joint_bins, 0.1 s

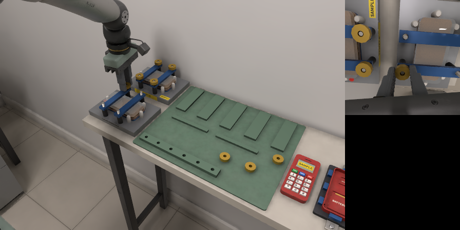R joints -8 39 0 87 0 54 88, 616 81 921, 0 0 -100, -99 -17 0, 24. Torso joints 499. Base. Camera 98 -479 1439, 60 45 -66, 57 -82 -4

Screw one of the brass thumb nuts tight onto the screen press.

120 129 117 128 137 128 168 0 128 128 128 128
